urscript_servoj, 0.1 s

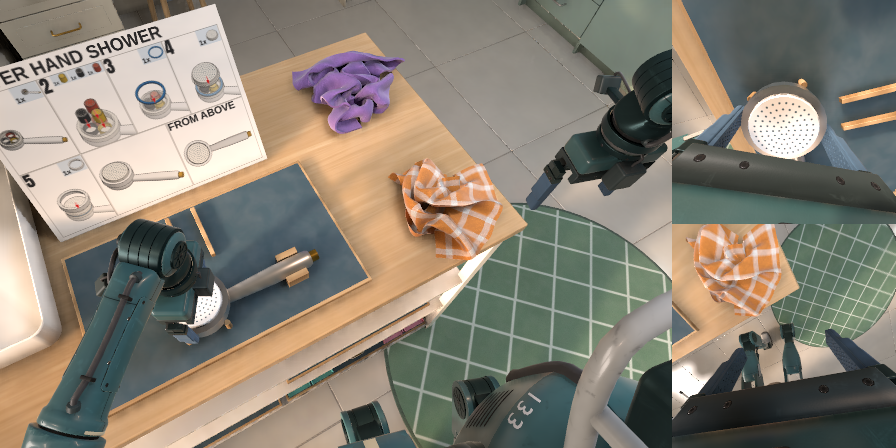R joints 99 42 -67 111 -72 115 -106, 380 -170 219, 0 0 -100, 0 -100 0, 110. L joints 80 82 -75 110 90 -95 105, 388 413 63, 0 0 -100, 98 -21 0, 103. Torso joints 275. Base. Camera 126 265 751, 46 -14 -88, -22 -97 4
servoj([1.7303, 0.7381, -1.1609, 1.9334, -1.2526, 2.0019, -1.8512]) # right
rq_move(0) # right
servoj([1.3978, 1.4268, -1.3147, 1.9117, 1.5741, -1.6601, 1.8378]) # left
rq_move(17) # left
set_torso([0.275])
set_base([0.000, 0.000, 0.0000])

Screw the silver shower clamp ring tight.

servoj([1.3775, 1.4288, -1.2953, 1.9174, 1.5715, -1.6592, 1.3783]) # left
rq_move(39) # left
set_base([0.000, 0.000, 0.0001])
